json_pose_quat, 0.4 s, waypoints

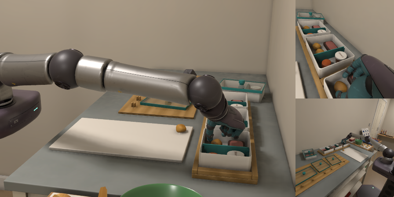R 758 -13 904, -24 40 -88, 76 64 9, 20, tips 14 22 125, 15 70 126, 7 44 68, -10 41 60, -21 40 55. Base. Camera 793 -1044 1322, -21 93 -30, 98 22 0
{"arm": {"position": [0.758, -0.013, 0.904], "rotation": [0.197, -0.401, -0.884, -0.138], "gripper": 0.020, "thumb": [0.014, 0.022, 0.125], "index": [0.015, 0.070, 0.126], "middle": [0.007, 0.044, 0.068], "ring": [-0.010, 0.041, 0.060], "little": [-0.021, 0.040, 0.055]}, "base": [0.000, 0.000, 0.000]}

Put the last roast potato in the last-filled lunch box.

{"arm": {"position": [0.758, -0.012, 0.946], "rotation": [0.190, -0.434, -0.869, -0.141], "gripper": 0.023, "thumb": [0.015, 0.020, 0.125], "index": [0.015, 0.073, 0.126], "middle": [0.007, 0.044, 0.074], "ring": [-0.010, 0.040, 0.064], "little": [-0.021, 0.040, 0.058]}}
